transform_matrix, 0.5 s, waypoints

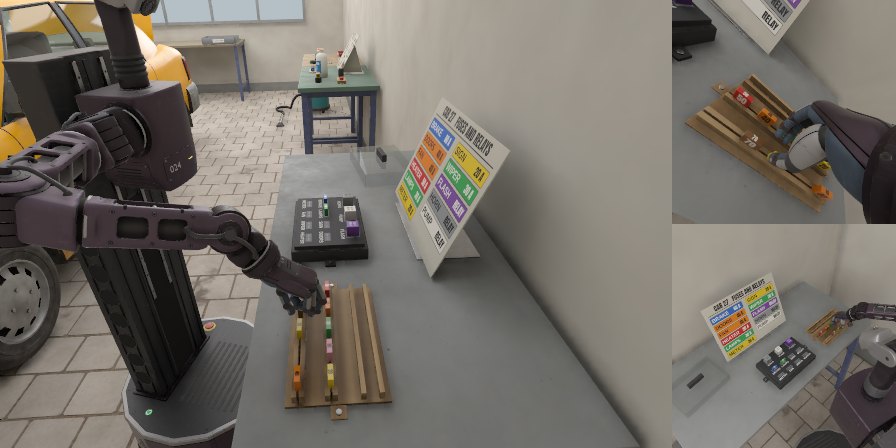R 509 -288 59, 0 1 -100, 96 28 0, 20, tips 12 23 105, 20 56 105, 5 56 105, -8 34 55, -18 33 50. Base. Camera 698 -755 526, -22 83 -51, 97 24 -2
matrix: -0.280 0.960 0.001 0.509 0.960 0.280 0.007 -0.288 0.006 0.003 -1.000 0.059; gripper: 0.020; thumb: 0.012 0.023 0.105; index: 0.020 0.056 0.105; middle: 0.005 0.056 0.105; ring: -0.008 0.034 0.055; little: -0.018 0.033 0.050
base: 0.000 0.000 0.000

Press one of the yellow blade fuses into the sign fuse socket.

matrix: -0.288 0.958 -0.003 0.512 0.958 0.288 -0.001 -0.306 0.000 -0.003 -1.000 0.060; index: 0.020 0.056 0.106; middle: 0.005 0.056 0.106
